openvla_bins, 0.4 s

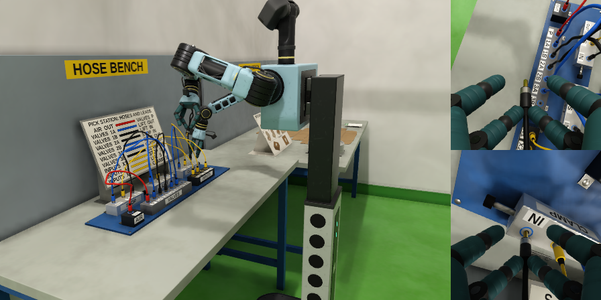R -163 17 1834, -27 94 22, 8 25 -97, 40, tips 19 -28 131, 19 28 131, -19 9 132, -19 -10 132. L -156 -105 1456, -7 96 -26, -98 -3 18, 40, tips 19 28 131, 19 -28 131, -19 -9 131, -19 10 131. Base. Camera 574, -2 -97 -25

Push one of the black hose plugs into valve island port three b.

125 131 129 128 128 128 92 128 128 128 128 128 128 128 128 128 128 128 128 128 128 128 128 128 128 92 128 128 128 128 128 128 128 128 128 128 128 128 128 128 128
